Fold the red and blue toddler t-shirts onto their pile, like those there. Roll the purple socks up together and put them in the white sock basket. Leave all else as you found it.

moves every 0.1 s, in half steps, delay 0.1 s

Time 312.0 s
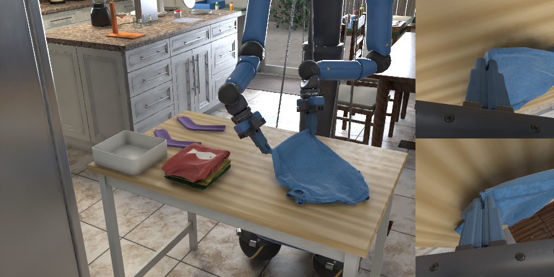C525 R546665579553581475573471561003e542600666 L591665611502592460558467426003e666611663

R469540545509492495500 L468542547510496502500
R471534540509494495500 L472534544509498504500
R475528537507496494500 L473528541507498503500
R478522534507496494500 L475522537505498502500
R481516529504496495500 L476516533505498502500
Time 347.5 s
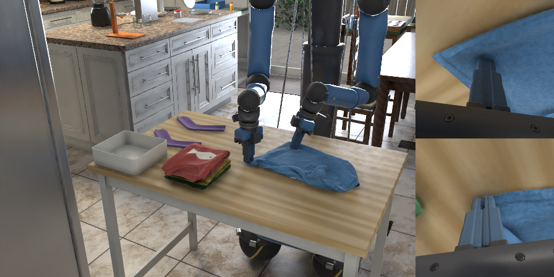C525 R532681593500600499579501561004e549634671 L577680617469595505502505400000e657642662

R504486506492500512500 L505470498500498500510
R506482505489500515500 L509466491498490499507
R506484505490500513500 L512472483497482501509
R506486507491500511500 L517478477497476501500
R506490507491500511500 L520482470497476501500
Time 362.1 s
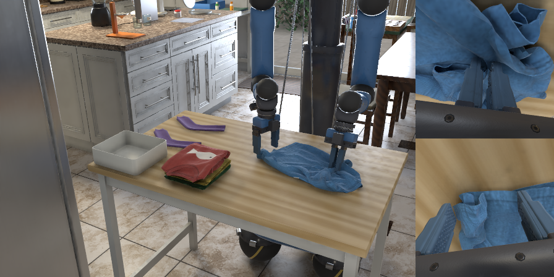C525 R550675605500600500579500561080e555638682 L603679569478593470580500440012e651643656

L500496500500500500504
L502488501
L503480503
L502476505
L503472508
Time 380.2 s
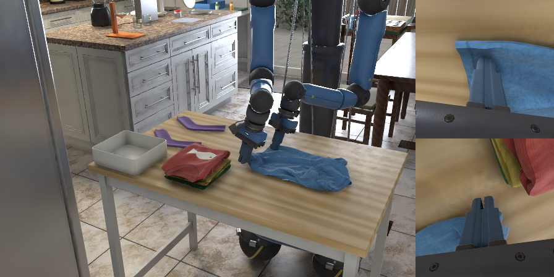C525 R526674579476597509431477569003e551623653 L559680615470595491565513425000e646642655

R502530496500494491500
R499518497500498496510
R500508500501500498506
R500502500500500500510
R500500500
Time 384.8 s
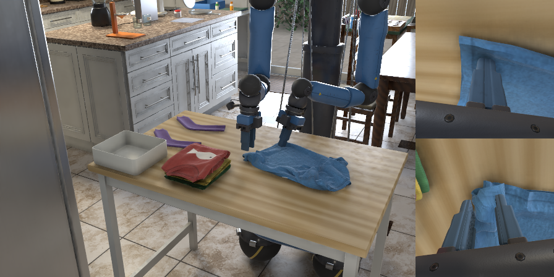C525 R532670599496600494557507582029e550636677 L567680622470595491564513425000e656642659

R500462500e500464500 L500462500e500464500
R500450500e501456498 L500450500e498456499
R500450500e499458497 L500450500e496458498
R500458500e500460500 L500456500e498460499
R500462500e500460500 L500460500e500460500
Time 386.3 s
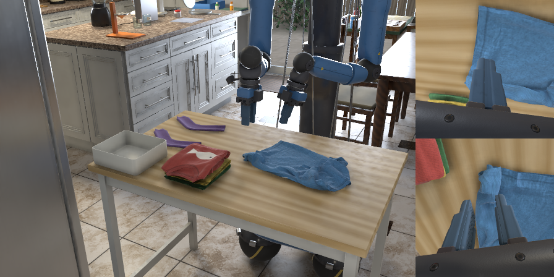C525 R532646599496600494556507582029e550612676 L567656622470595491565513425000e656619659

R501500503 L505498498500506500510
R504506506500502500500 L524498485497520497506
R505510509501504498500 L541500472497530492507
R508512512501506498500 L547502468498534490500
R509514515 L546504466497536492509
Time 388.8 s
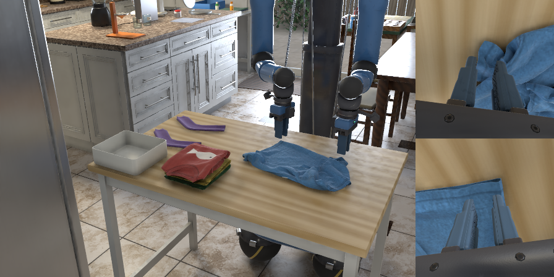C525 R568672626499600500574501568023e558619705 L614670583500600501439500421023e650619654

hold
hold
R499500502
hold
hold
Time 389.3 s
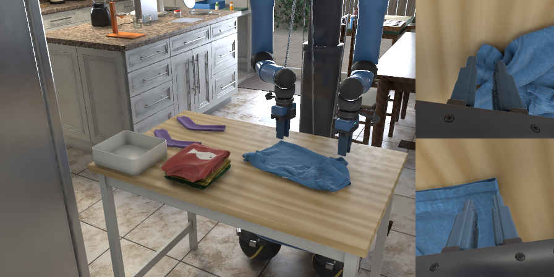C525 R568673627500600500574500567023e558619706 L614670583500600501437500422023e650619653

R501506503 L500512496498506499497
R499514506 L501524494498512499496
R499518506 L501528494500516500500
R500520504 L500526496500516500500
R501524503 L499528497
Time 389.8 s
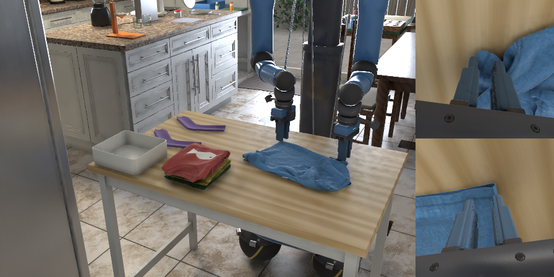C525 R568676628500600500574500567023e558619707 L614675581500600500430500428019e650619653

R500524500 L500528500500502500500
R500520500 L500524500
R500516500 L500518500
R500508500500500500497 L500510500
R500504500500500500490
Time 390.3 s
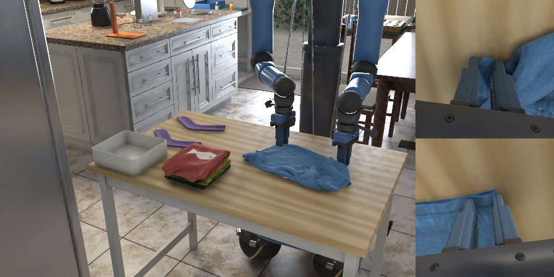C525 R568681628500600500574500567023e558619707 L614681581500600500428500430019e650618652

R500504500500500500497
R500504500501500498490
R500504500501500498490
R500504500500500500508
hold
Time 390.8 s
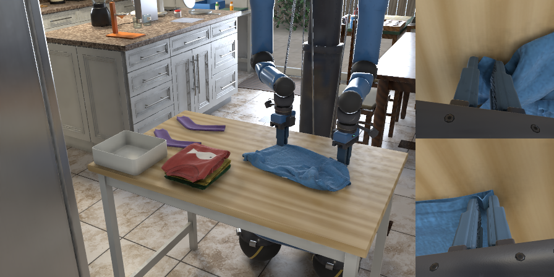C525 R568681628500600500574500567013e558619707 L614681581500600500428500430019e650618652

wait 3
R500504500500500500497 L500504500500500500496
hold
R500504500501500498497
hold
hold
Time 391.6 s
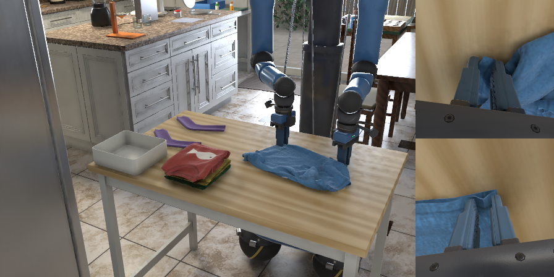C525 R569681628500600499574500567019e558619707 L614681581500600500428500430015e650619652

hold
R500504500502500501495 L502504501501500498497
R498504499
R496504498500500500491 L502504501500500500497
hold
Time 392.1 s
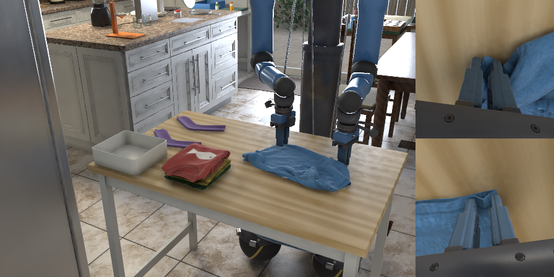C525 R568681628500600500574500567014e558619707 L614681581500600500428500430010e650619652

R498504499500500500497 L501504503501500498497
R496504498
hold
R497504497
R497504497500500500495
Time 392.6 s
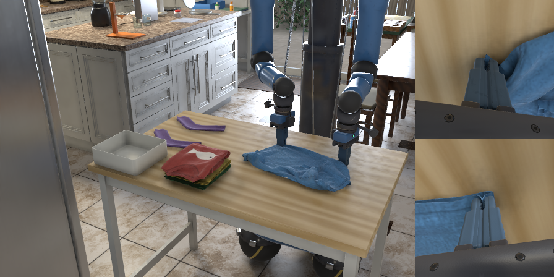C525 R568681627500600499574500567004e558619707 L614681581500600500428500430004e650619652

R496504498 L501506503
R496504498
R496504498
R496504498
hold
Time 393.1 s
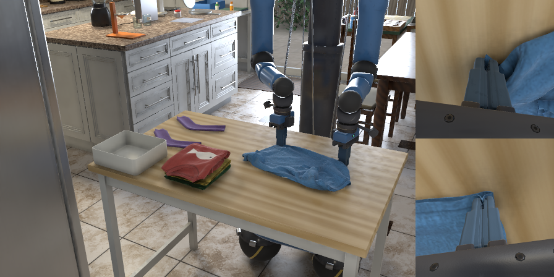C525 R567681627500600499574500567002e558619706 L614681581500600500428500430004e650619653

hold
hold
L506498505
L513494510
L517494512500494500495
L518494513500488500500
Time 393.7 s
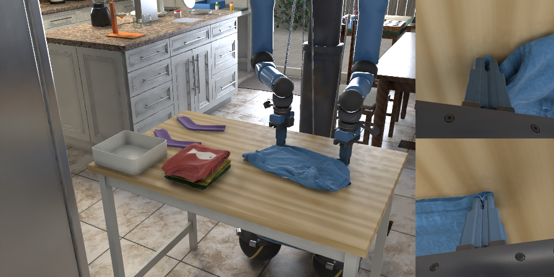C525 R567681626500600499574500567002e558619706 L616680582500600500429500430004e650619654

L522496514500486500500
R500504500500500500510 L524496515500486500500
R499504502500500500506 L524500515500486500500
R501502503500500500510 L522500514500486500500
R503502503 L520500513503486499500
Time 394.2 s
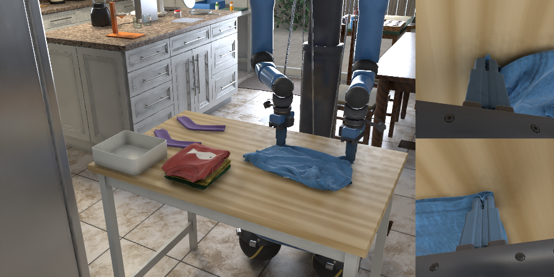C525 R567681626500600499574501567002e558619706 L622679586500600500439500421003e653619660

R505502504502500501516 L518500513501488498500
R506500507 L520500513500488500500
R506500507500500500506 L520502513500488500500
R506500505 L515500511500488500500
R505498504 L511500509500490500500
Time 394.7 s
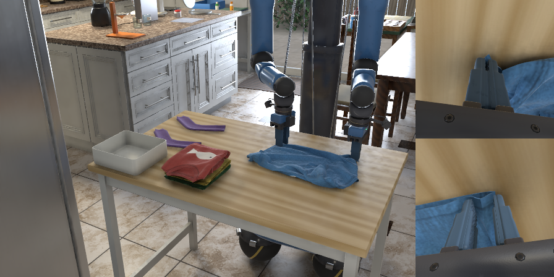C525 R568681628500600500574501567024e558619707 L628680590500600500448500414003e655618665

R502490505 L506502505500494500500
R502484505
hold
hold
R500498500
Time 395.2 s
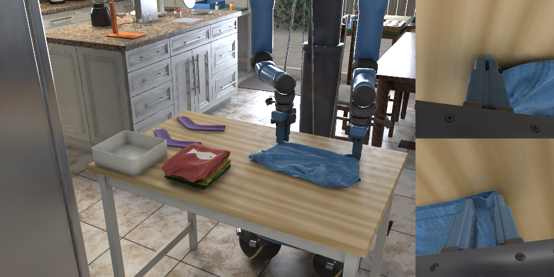C525 R569679629500600500574500567024e558619708 L629680591500600500452500413003e655618666

hold
R501494498499498497496
R502472486494494493500 L500498500494500508500
R505450469492492488492 L500496500486502516500
R512456457491490485500 L502498501484504517500
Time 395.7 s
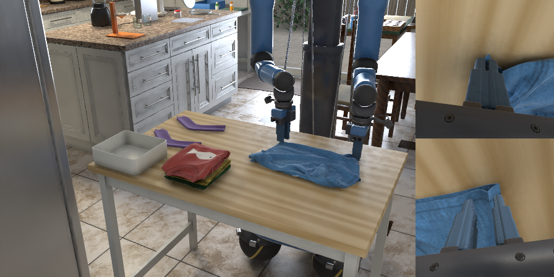C525 R569675626503600497572500569024e558619708 L629680591496600497451495413003e655618667

R519472447489490484488 L500498500486504516500
R526482437489490486500 L500498500488504517500
R532486429489490486497 L500500500489504515500
R537488427491490485500 L501500498487502514500
R540490426491490485500 L500498500487502514500
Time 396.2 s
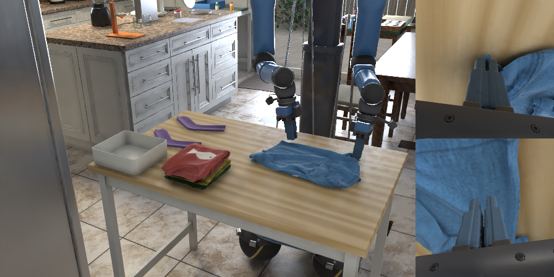C525 R576668610518598489565497576008e558618698 L629679591481597486450478416003e656617677

R543492429489488486500 L500498500486504516500
R544494436489490486500 L502500501487504514500
R547498440490492487500 L502498501491502509500
R548502442493494490503 L500498500495500506500
R547504444494494493503 L498500499498500504500
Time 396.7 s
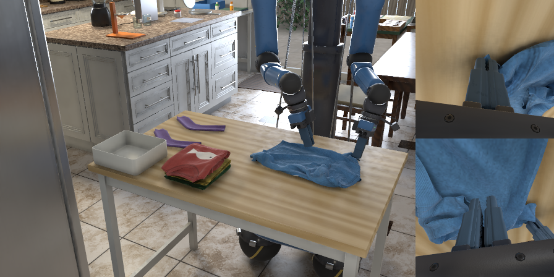C525 R589667590532593483557496582008e561614679 L629679591469592476452463421003e655615684

R549506443494494493492
R551508448493494490500
R548508451493496490500
R542510460494496493500
R537512466494494493500
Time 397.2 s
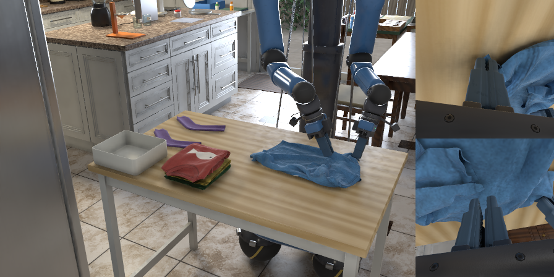C525 R602669577539590480552496585002e564609668 L629679591468592476452463421003e655615684

R534518473
R529522478
R524528485
R516530489
R509528495
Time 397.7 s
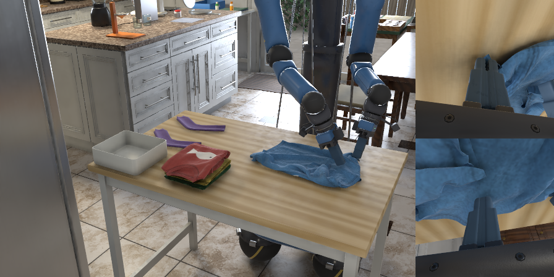C525 R610675571542588479550497586000e568603659 L629679591468592476452463421003e655615684

R503524499
R500514500
hold
hold
hold
L508500506506500492500
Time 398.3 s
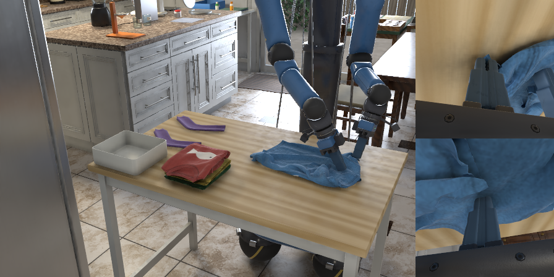C525 R610680570542588479550497586000e569601656 L629679591468592476452463421003e655615684

L515500511513498482500
L515498511514496478500
L515500511513496480500
L515500511511496485500
L513500510509496489500
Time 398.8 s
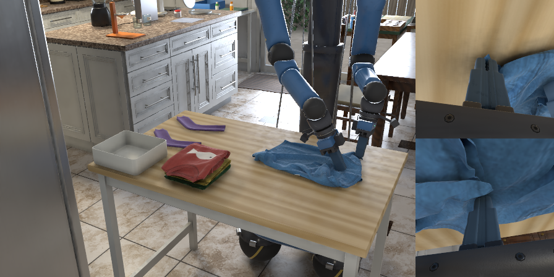C525 R610680570542588479550497586000e569601656 L632679593484598486449479416003e656616680

L513500510509494491500
L513502510509494491500
L512500508507494490500
L508500506507494490500
L505500504505496494500
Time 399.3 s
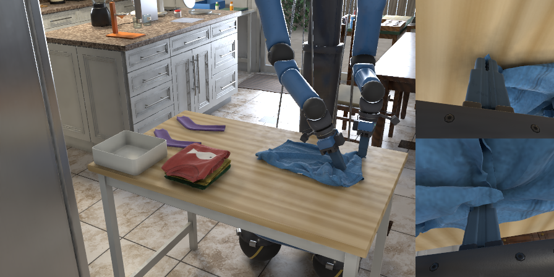C525 R610680570542588479550497586000e569601656 L636679596493599492453490412003e657616678

hold
hold
hold
R501484498
R500466500500500500510
R490454507500500500506
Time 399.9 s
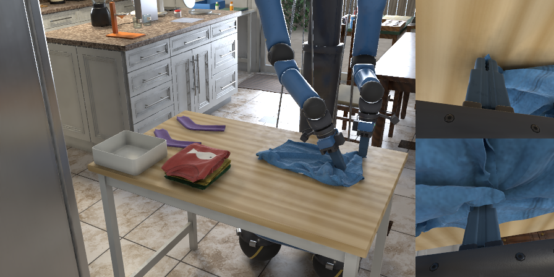C525 R610678570542588479550497586000e569601656 L636679596495600494454492412003e657616677

R478452514501502503507
R464458521
R455470526501502503508
R453484532504504506500
R456494535507506510503
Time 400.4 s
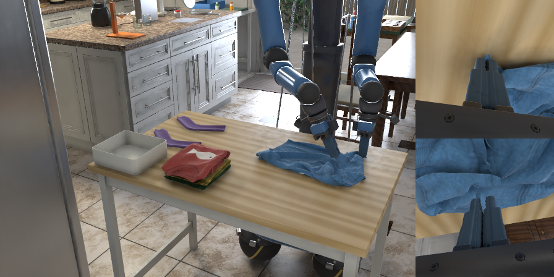C525 R603667574540589479552497586007e565607665 L636679596495600494454492412003e657616677

R455500541506506511500
R455502548506506511500
R455500552508506512500
R454500554508506512505
R457500557506506511500
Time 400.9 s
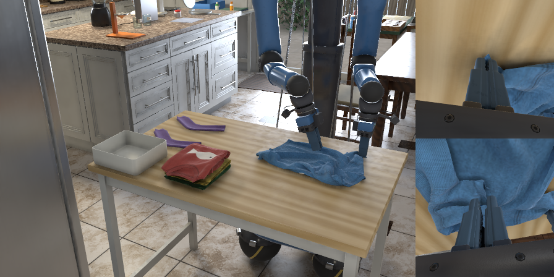C525 R591666586529594482557498582009e562612676 L636679596495600494454492412003e657616677

R460502561507506510500
R464502561509506510500
R470500561508506512505
R474502567507508514500
R479506576509508515500
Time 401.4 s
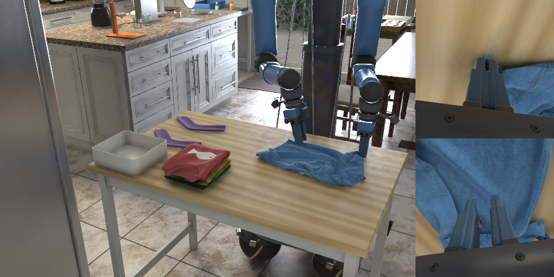C525 R580666603519597487562499579019e560617690 L636679596495600494454492412003e657616677

R486512586509508515500
R491516588509508515504
R498520578509508515500
R505522563509508515500
R514530543508506512500
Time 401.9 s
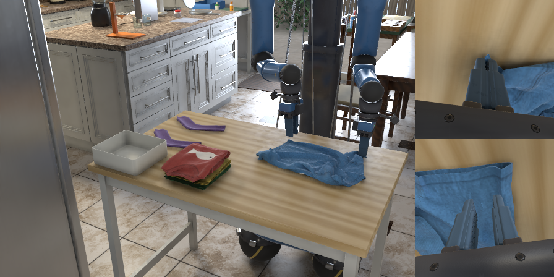C525 R577670625504600493568502573023e558619707 L636679596495600494454492412003e657616677

R517534525506504507500
R510524511
hold
hold
hold
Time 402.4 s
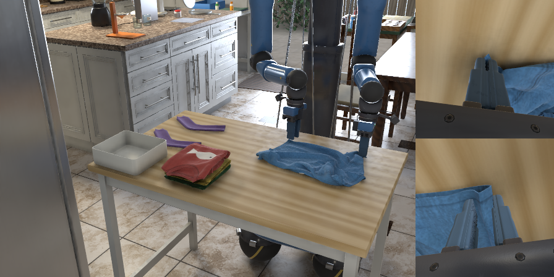C525 R579676632497600497570504571023e557619710 L636679596495600494454492412003e657616677

R503512503500500500497
R505524504
R503524503
R501516503
R500512500
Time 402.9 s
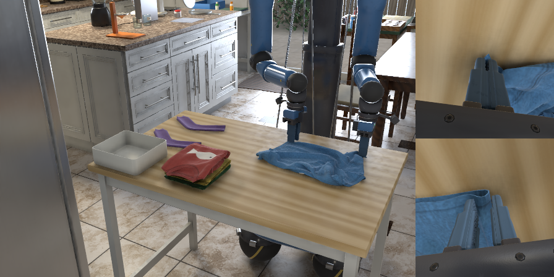C525 R580680632497600497570504571020e557619710 L636679596495600494454492412003e657616677

R500508500
hold
hold
R500504500500500500495
hold
hold
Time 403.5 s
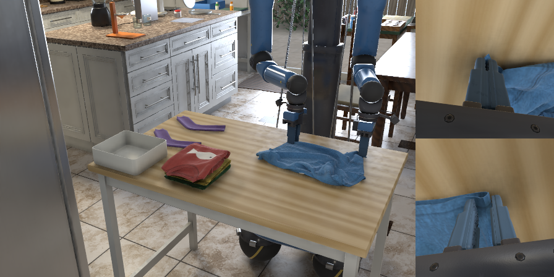C525 R580681632497600497570504571020e557619710 L636679596495600494454492412003e657616677

hold
R499504502501500498496
hold
R498504499502500501497
R496504498
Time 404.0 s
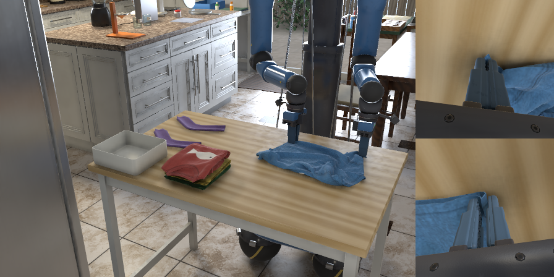C525 R580681632498600497570504571012e557619710 L636679596495600494454492412003e657616677

R496504498500500500497
R496504498
R496504498
R496504498
R495504498
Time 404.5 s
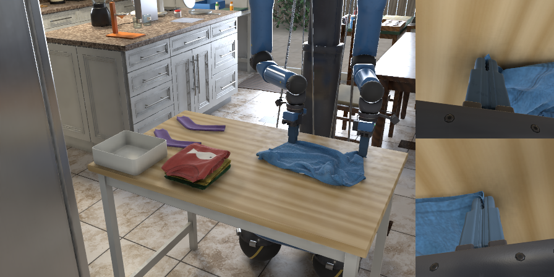C525 R579681632497600497570504571003e557619710 L636679596495600493454492412003e657616677

R495504498
R496504498
hold
R498504499
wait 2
R498494499499500502500 L499486497502504501500
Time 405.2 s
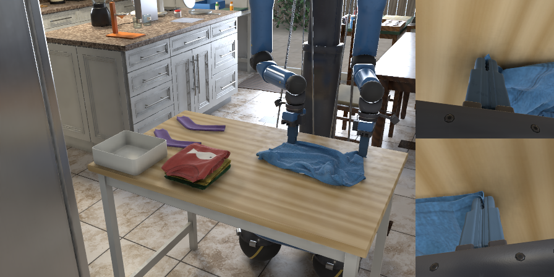C525 R579681631497600497570504571003e557619709 L636679596495600493454492412003e657616677

R498484499 L498470495501508503500
R496478498497500503500 L495462491498510504500
R495478498494500504500 L490458489496510505500
R492480494495500506500 L483458484494512504500
R491482491496500505500 L479458479495512502500
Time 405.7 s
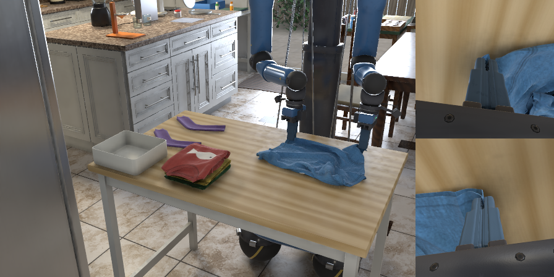C525 R578677631495600494570508571003e557619710 L634670594492599492447489416003e656617676

R488484488501500498500 L473460473497514501500
R487486485507500494500 L467464466501516498500
R486486483510500491500 L464472462504516495500
R485490485511500490500 L464478462504514495500
R484494486511500490500 L465484465504512495500
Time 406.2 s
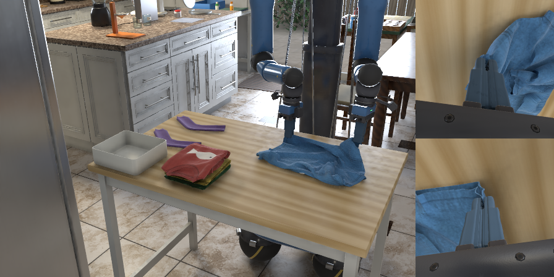C525 R574673627498600498570502571003e558619707 L626661585492599493436490424003e655618666

R485498489512500488500 L468492468505512494500
R488498488512500488500 L470494469505512494500
R490498489512500488500 L472496470505512494500
R490498489513500486500 L473498473505510494500
R488498488515500487500 L473500473505510494500
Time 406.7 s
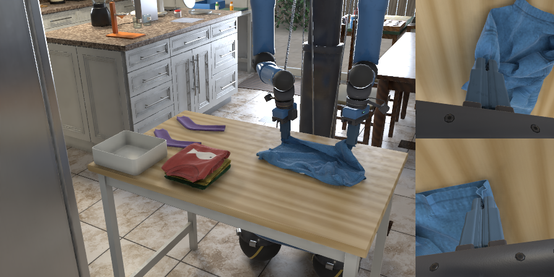C525 R570672623512599511569484570003e558618697 L617659576498600499427498432002e648618648

R488500488515500487500 L473502473508510492500
R488502488513500486500 L473504473510510493500
R487504490513500486500 L473510473510512493500
R489506491515500487500 L475514473509512491500
R489506491515500487500 L475516473509510491500
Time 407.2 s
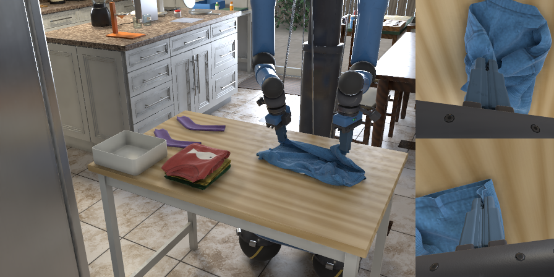C525 R567673620524594524566466567003e556616686 L609661568506600507420509440002e641615635

R490506489513500486500 L474518475508510492500
R491508490513500486500 L477520477510510493500
R492510492515500485500 L479524478510510491500
R492512494517500486500 L479528478511510490500
R490512493515500485500 L482528481513508490500
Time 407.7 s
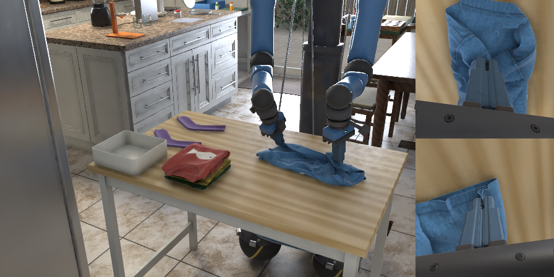C525 R565676618537585537560448561003e553612674 L603668562516597516416522450002e632609622

R495508496509500491500 L490516489
L497504497501502498500
hold
hold
hold
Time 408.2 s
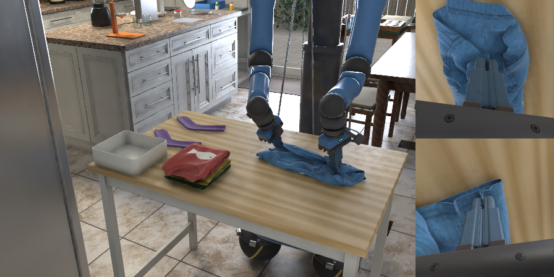C525 R564677617540582540558443559003e552610670 L601670560519596518416525452002e630607618

hold
R495508496 L494510493
R494512495500500500505 L490518489500500500510
R495508496 L492514492500500500505
R500502500500500500509 L500504500500500500509
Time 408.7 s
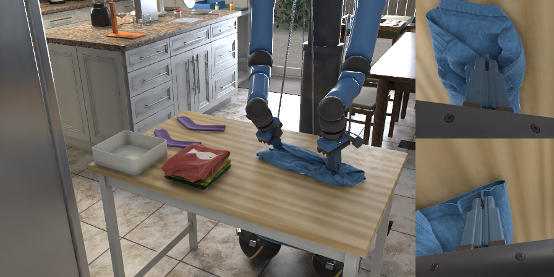C525 R563678617540582540558443559003e551609670 L600672559519596518416526452002e629606617

R503498503
R505496504500500500508 L503498503500500500517
R503494503 L503496503
R500494500 L502496501499500502500
R492496492499500502500 L494496493496500505500
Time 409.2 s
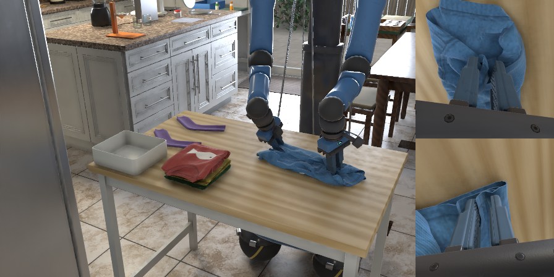C525 R564678617540582540558443559018e552610670 L601672559519596519416525452019e629606617

R487498485497500503500 L485496485492498508500
R482496481494500504500 L480494480490498509500
R479494479493500506503 L480492482490496509505
R481490485487500514500 L486488492490492509500
R485482495479500521505 L496484500489488510508
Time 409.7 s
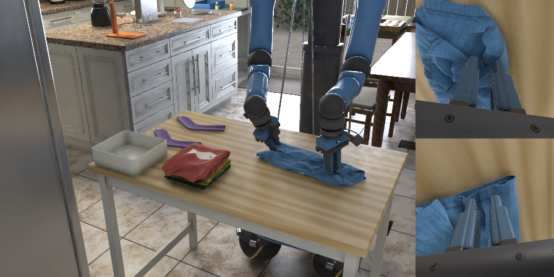C525 R559677612537586536560449561018e551609668 L597671555511599511416516448019e629606618

R488470501476500524500 L500476504489486510500
R490460502477500523500 L501466507490484509500
R489454504477500523500 L504460511490484509500
R489452504479500521500 L504460511491486509500
R493468501487500514500 L504474506496492505500
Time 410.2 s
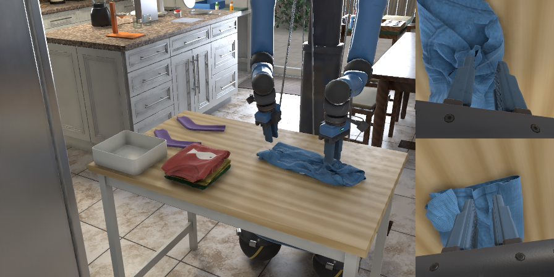C525 R556667613516597516568478570023e554614682 L597662557501600502423502436027e634610625

R497490501496500505503 L501492503499498502503
L498500499500500500500
hold
L500500500
hold
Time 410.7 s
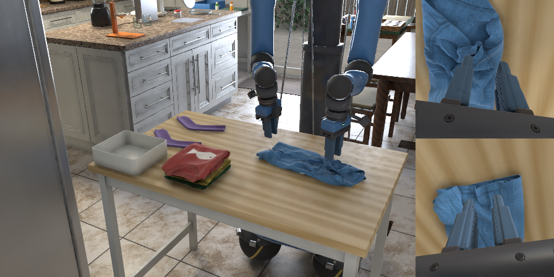C525 R555664613512599512569483570023e555615685 L597660557500600501425500434030e635611627

hold
hold
hold
hold
hold
R516500483491502500511 L513500506503502503494
